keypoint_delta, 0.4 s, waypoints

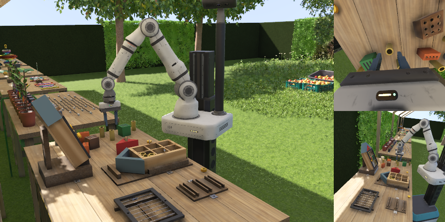R -323 491 1671, 1 100 0, -92 1 -40, 45. Base. Camera 594, -1 25 97, 100 2 0

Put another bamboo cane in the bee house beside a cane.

R499536501500501500500501500 B500500500
